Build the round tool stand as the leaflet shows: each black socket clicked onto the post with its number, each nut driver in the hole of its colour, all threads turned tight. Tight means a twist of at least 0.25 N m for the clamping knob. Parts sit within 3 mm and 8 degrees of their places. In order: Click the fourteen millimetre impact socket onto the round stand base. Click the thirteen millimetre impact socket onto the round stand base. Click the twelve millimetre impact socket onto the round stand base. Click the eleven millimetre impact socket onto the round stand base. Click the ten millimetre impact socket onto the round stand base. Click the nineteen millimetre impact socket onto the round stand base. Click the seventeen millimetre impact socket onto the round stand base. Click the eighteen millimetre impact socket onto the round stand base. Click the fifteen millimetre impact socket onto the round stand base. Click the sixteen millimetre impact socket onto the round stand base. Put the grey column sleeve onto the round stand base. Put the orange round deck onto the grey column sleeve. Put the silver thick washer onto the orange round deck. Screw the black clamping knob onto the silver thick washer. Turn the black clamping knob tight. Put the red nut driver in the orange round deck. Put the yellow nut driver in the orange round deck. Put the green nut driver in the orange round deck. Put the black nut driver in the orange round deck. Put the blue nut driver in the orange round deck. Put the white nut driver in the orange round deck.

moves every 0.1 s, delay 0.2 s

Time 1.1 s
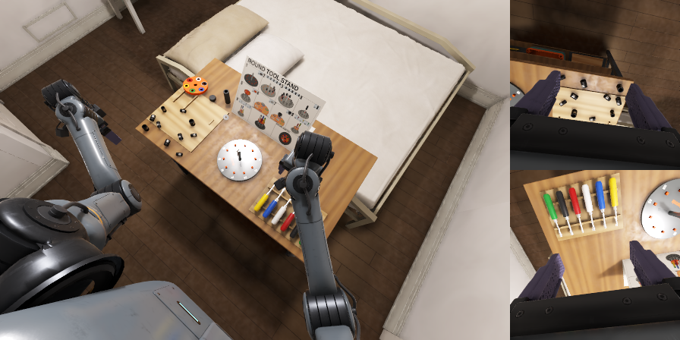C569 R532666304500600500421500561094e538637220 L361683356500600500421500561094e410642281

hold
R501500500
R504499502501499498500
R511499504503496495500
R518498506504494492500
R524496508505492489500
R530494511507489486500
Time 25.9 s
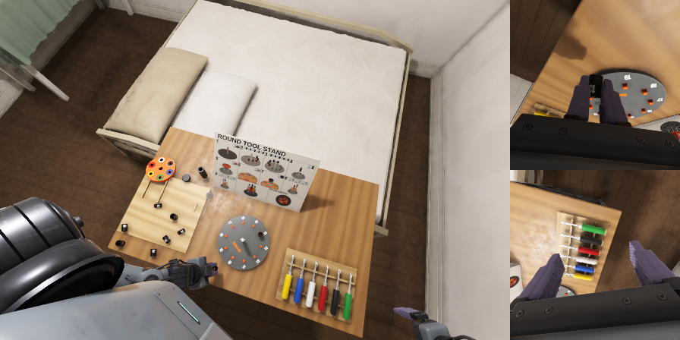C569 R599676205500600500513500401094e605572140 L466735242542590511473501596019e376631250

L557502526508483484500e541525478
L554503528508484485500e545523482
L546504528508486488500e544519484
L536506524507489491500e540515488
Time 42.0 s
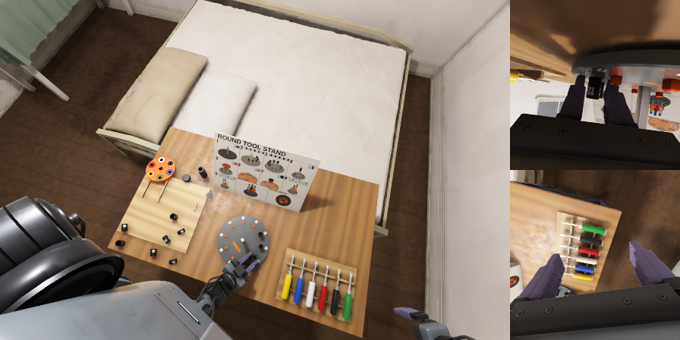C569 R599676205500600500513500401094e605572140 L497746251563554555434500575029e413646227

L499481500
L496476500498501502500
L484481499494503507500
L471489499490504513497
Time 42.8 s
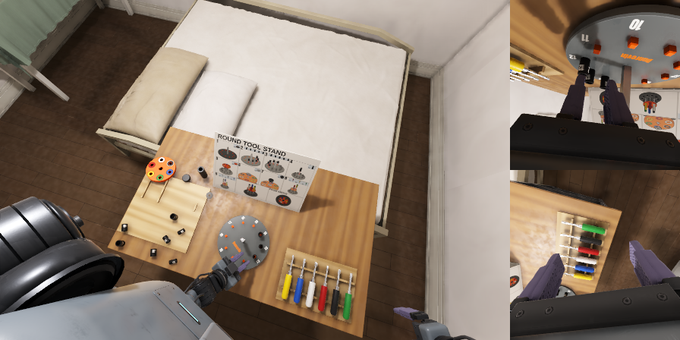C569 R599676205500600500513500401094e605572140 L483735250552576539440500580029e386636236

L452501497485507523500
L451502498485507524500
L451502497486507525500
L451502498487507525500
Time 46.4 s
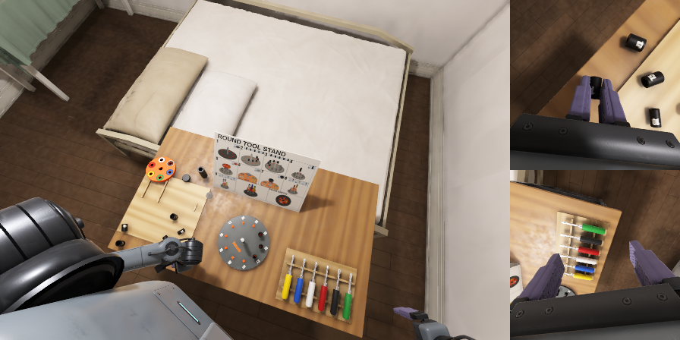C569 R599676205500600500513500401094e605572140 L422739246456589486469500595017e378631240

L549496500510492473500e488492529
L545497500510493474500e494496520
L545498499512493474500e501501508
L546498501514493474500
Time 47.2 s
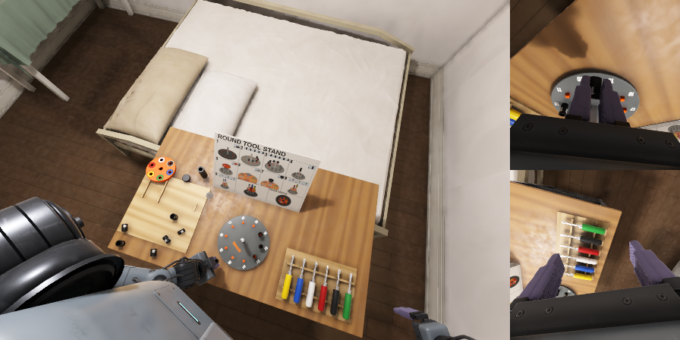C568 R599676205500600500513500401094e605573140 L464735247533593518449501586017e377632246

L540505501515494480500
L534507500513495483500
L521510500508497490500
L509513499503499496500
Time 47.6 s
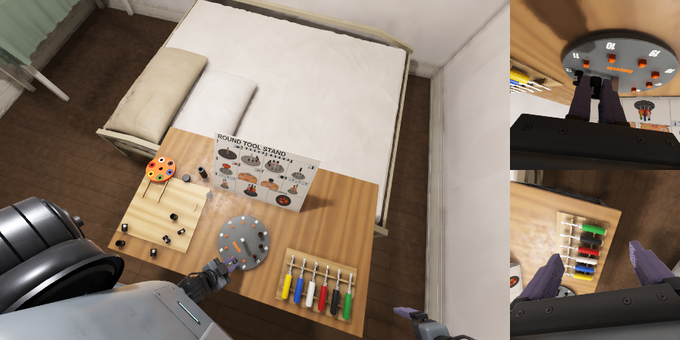C569 R599676205500600500513500401094e605573140 L482737247557571542440501580017e391639234

L501509501501499499500
hold
hold
hold
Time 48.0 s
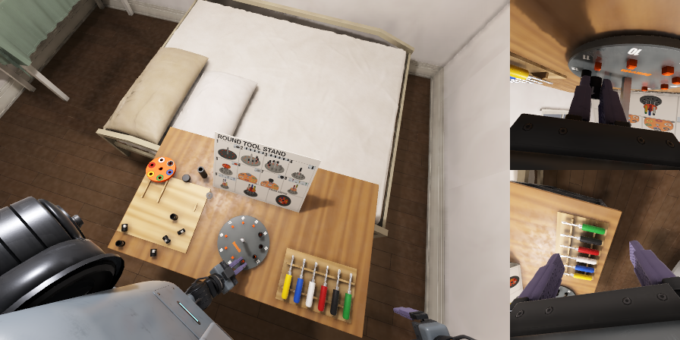C568 R599676205500600500513500401094e605573140 L486741247560564547438500579017e396641232

L500502500500501500500
L501504499501502499500
L500506500
L500506500
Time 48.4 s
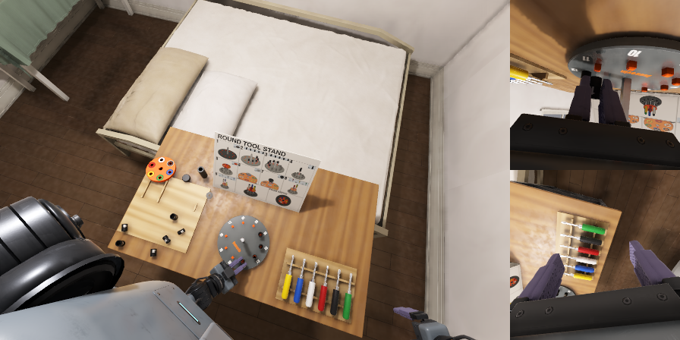C569 R599676205500600500513500401094e605573140 L486742247561564547439500579017e397642232

L500506500
L500507500
L500507500
L500507499
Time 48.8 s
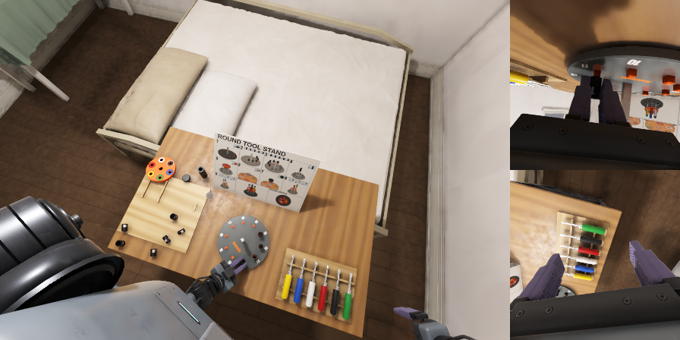C568 R599676205500600500513500401094e605573140 L486744247562563547439500580017e399643232

L500506499
L500505499
L500505499
L500505499
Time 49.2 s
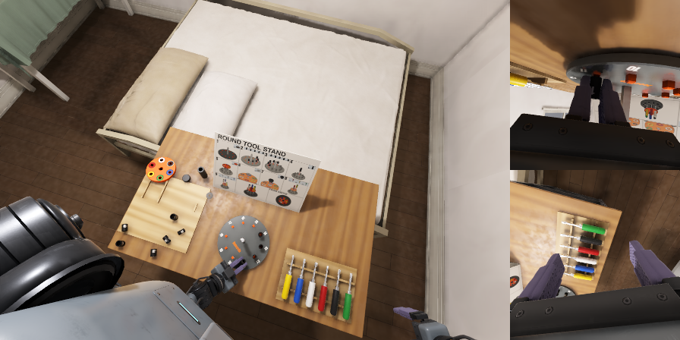C568 R599676205500600500513500401094e605573140 L487746247562562547439500580017e400643232

L500504499
hold
hold
L500500500500500500512
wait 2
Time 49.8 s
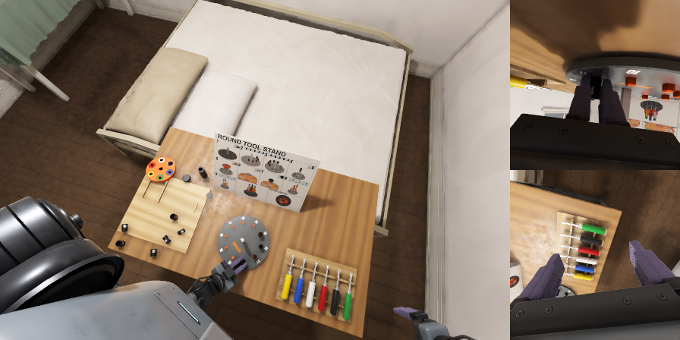C568 R599676205500600500513500401094e605573140 L487746247562563547439500579017e401643231

hold
hold
hold
L500497499
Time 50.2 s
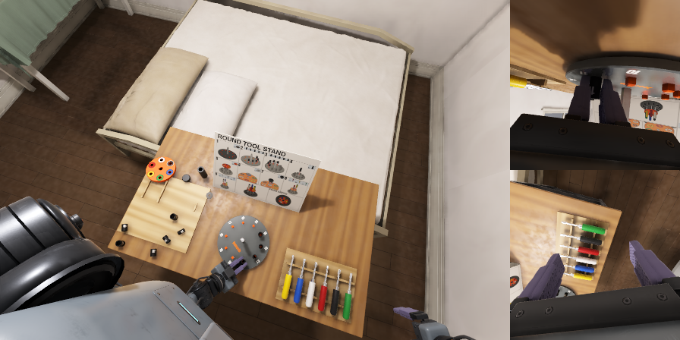C568 R599676205500600500513500401094e605572140 L487746247562563547439500579029e401643231

L500491499499501501500
L498484500499502501500
L497478501500504500500
L492479503500511501500
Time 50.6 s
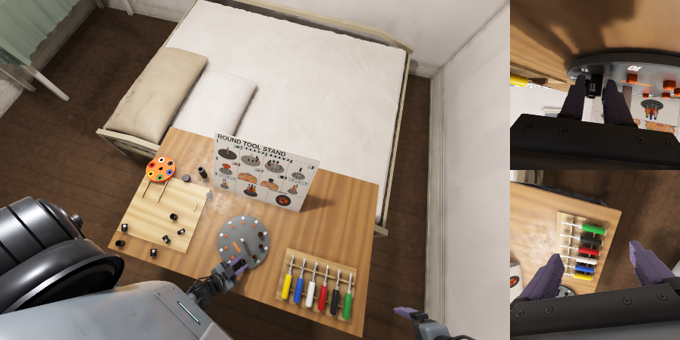C569 R599676205500600500513500401094e605572140 L487743247562564546440500580029e397642233

L486486507499521502500
L480492511499529502500
L477496511499534502500
L476497509499536503500
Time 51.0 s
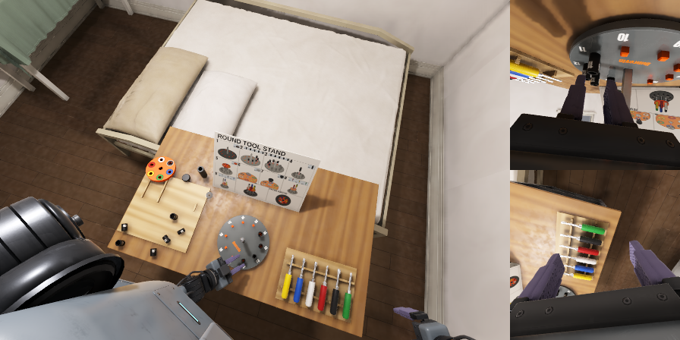C569 R599676205500600500513500401094e605572140 L482736249569565531460500592029e382636250

L476498510499535503500
L476498510500535503500
L475499510500535503500
L475500510500535503500
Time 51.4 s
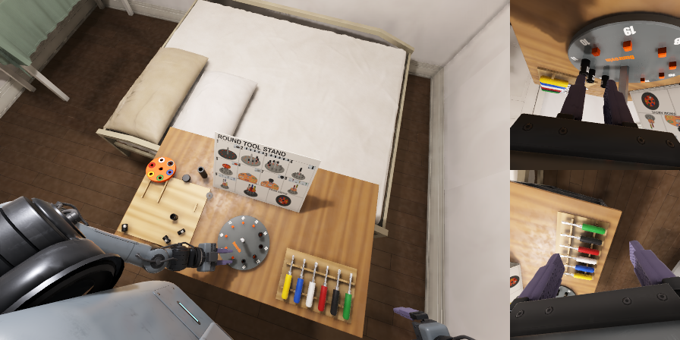C568 R599676205500600500513500401094e605573140 L471735253572569492511500599029e376626277

L475500510501535503500
L474500511501535503500
L474500512502535503500
L474500512502536502500
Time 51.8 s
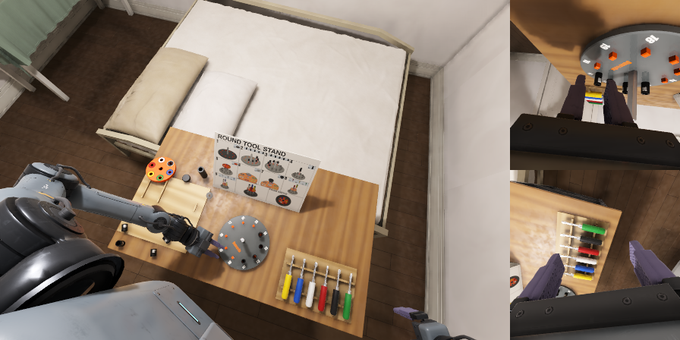C568 R599676205500600500513500401094e605573140 L460734257556572460559499581029e380620294

L474501512502536502500
L474501512503536502500
L474501512503537502500e530501522
L473501513503537501500
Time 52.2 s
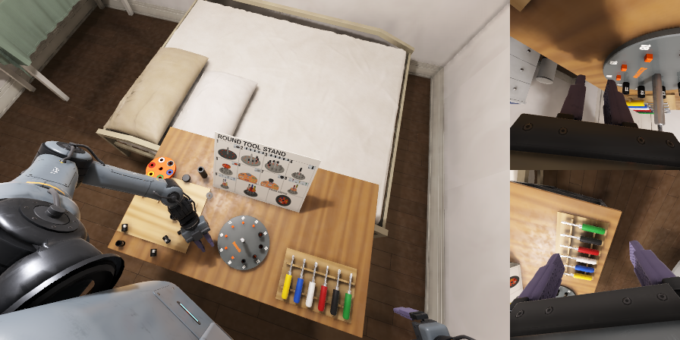C568 R599676205500600500513500401094e605573140 L449734262526576440592499539029e389619304

L474502514503537501500
L473502513503537501500
L474503514503537500500
L473503515503538499500
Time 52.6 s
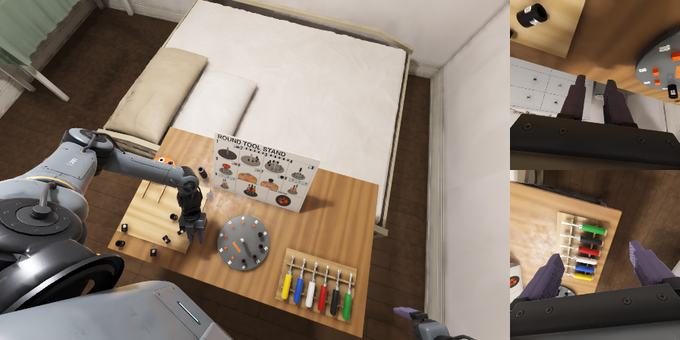C568 R599676205500600500513500401094e605573140 L436735267491579439599500485029e401620311

L474504514503538498500
L476505513503535498500
L479506512503531499500
L483506510502525499500
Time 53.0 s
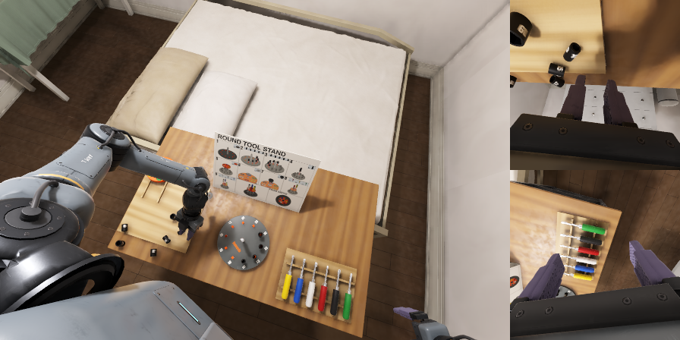C568 R599676205500600500513500401094e605573140 L425736273463582456576499435029e408620314

L489507507501517499500
L494505504501509499500
L498502501
L499500500500501500500
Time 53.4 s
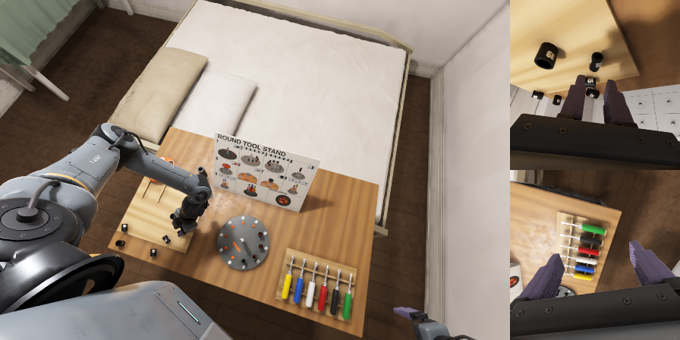C569 R599676205500600500513500401094e605573140 L418739277453584472551500414029e410622314

hold
hold
L500504500502499497500
L500508499504499493500
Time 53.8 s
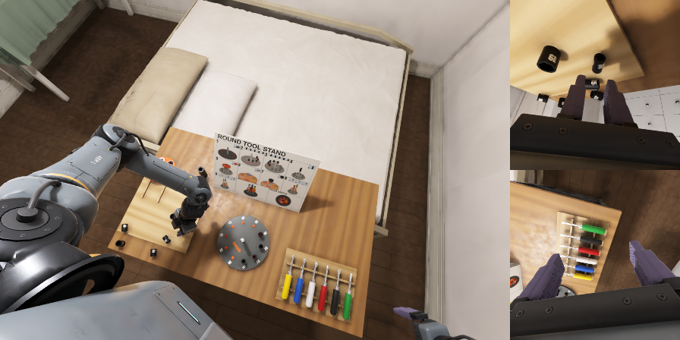C568 R599676205500600500513500401094e605573140 L418739277453584473549500413029e410622314

L498513498504500492500
L499518499504500492500
L500518499
L500515500
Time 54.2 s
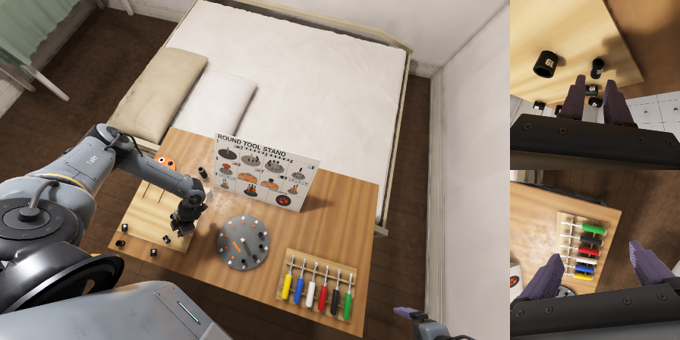C568 R599676205500600500513500401094e605573140 L417743276461589477550500413029e405621312

L502510500
L500506500500499499471
L499503500
L499501501501500500500
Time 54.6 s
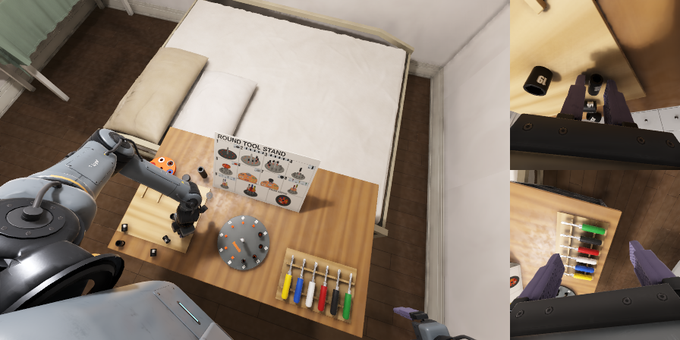C569 R599676205500600500513500401094e605573140 L418749276463590478550500413029e407623311

L500501500
hold
hold
L501499499
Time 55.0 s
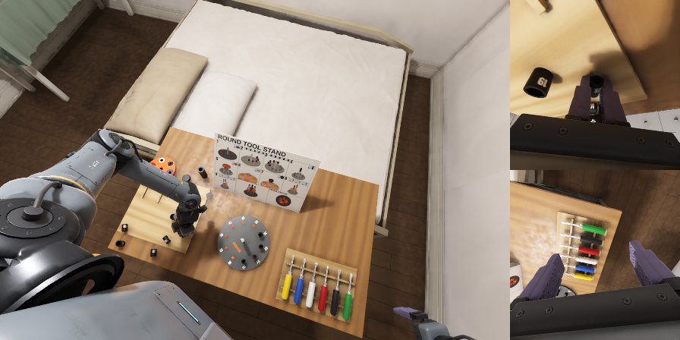C568 R599676205500600500513500401094e605573140 L417749277464591479551500414017e407623311

L501492499
L501484500500501500500
L505478499502504496500
L512478495504508491500
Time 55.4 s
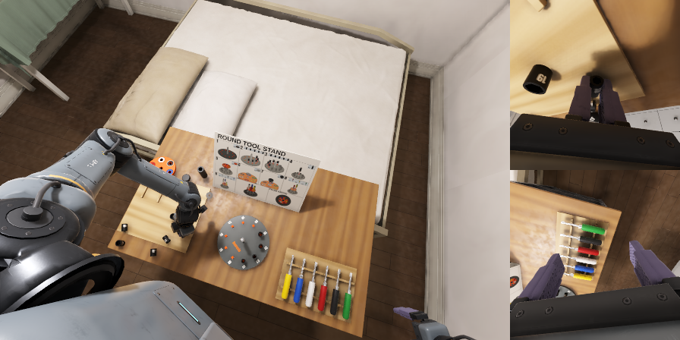C569 R599676205500600500513500401094e605572140 L418746276464591479550500413017e405621312

L520483492506514486500
L526489490507518482500
L527493489506519481500e489490502
L525495489505518481500e491491502
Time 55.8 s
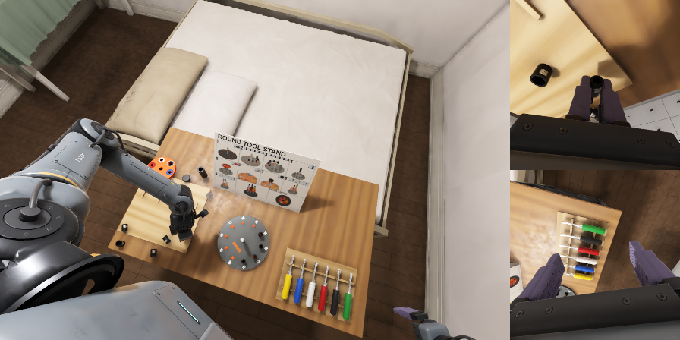C568 R599676205500600500513500401094e605573140 L426738273480598493532500405017e398615314

L525496490503517480500
L525497489502517480500
L527497489501518479500e489500494
L530497488499520477500e490502492
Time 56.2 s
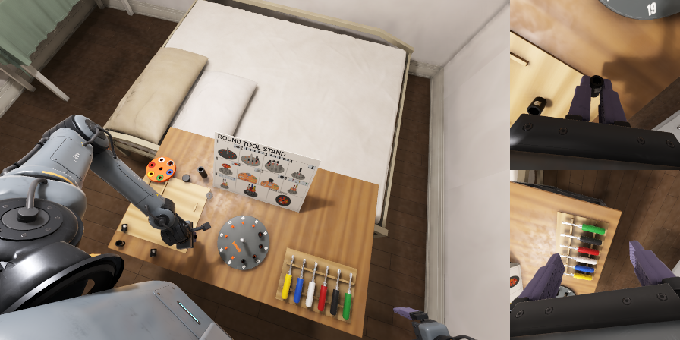C569 R599676205500600500513500401094e605573140 L437736269507600500506499400017e395613314

L531498487497522475500
L533498487496523474500
L533499485493523475500
L532500485491522476500
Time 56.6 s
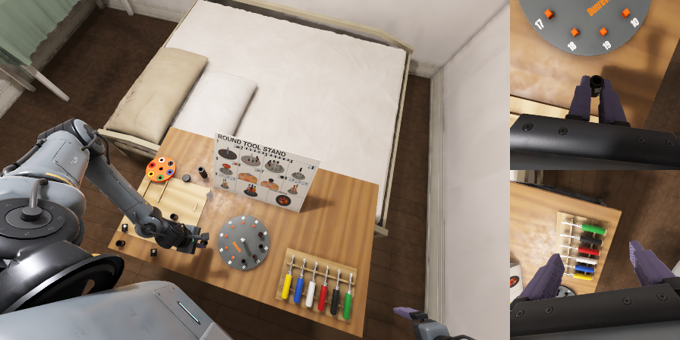C569 R599676205500600500513500401094e605573140 L450735263540591489474499403017e394614312

L531500486489522478500
L530500485488522479500
L529501486486521481500
L527503486486520483500
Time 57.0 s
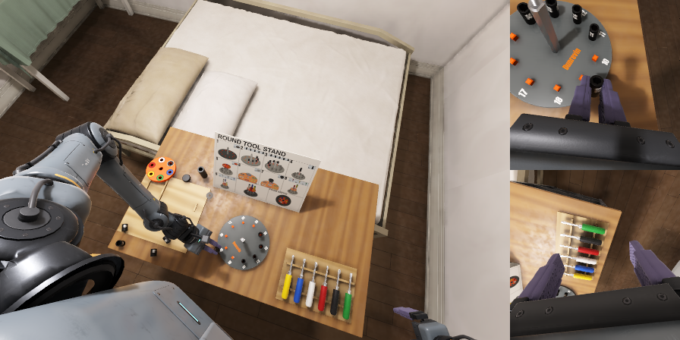C569 R599676205500600500513500401094e605573140 L464735256559570460444500417017e402619313

L525504488487518486500
L520506489488515489500
L512510494492509493500
L504513497
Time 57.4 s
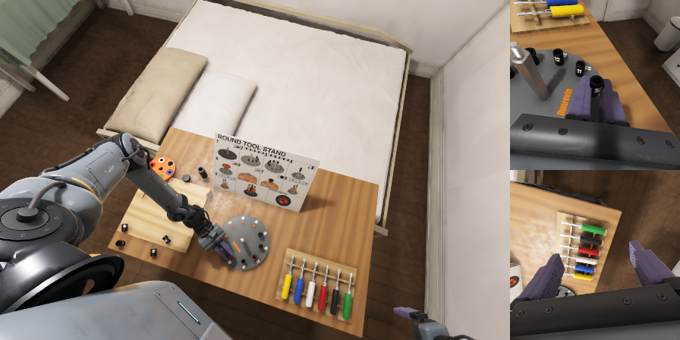C568 R599676205500600500513500401094e605573140 L475737251557546432423500436017e417628309

L500509499
L500503500500500500500
hold
hold
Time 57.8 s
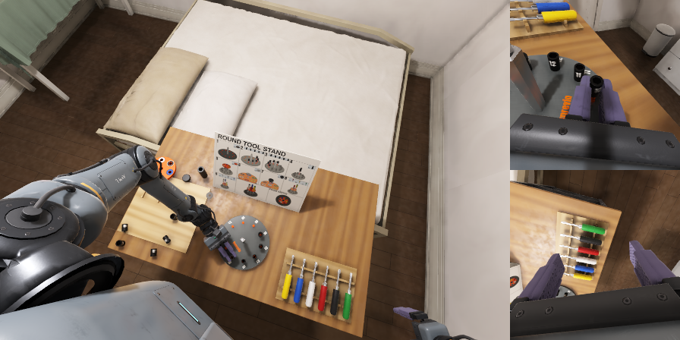C569 R599676205500600500513500401094e605573140 L476741250556542429422500438017e420632305

hold
L499502500
L498504500
L498505500
L499506499
